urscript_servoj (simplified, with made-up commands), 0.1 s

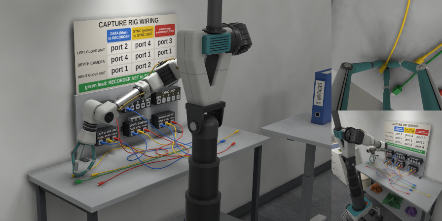R joints 63 -2 -107 77 58 -55 -92, 502 238 10, 12 25 -96, -99 -4 -13, 13, tips 0 -18 199, 8 3 196, -11 6 199. Torso joints 487. Base. Camera -1193 1428 843, 68 -69 -26, -71 -70 1
servoj([1.1038, -0.0282, -1.8702, 1.3521, 1.0186, -0.9678, -1.6138])
rq_move(235)
set_thumb([0.000, -0.018, 0.199])
set_index([0.008, 0.003, 0.196])
set_middle([-0.011, 0.006, 0.199])
set_torso([0.487])
set_base([0.000, 0.000, 0.0000])

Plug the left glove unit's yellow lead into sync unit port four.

servoj([1.0928, -0.0368, -1.8783, 1.3271, 1.0180, -0.9609, -1.6197])
rq_move(230)
set_index([0.015, 0.009, 0.200])
set_middle([-0.008, 0.004, 0.199])
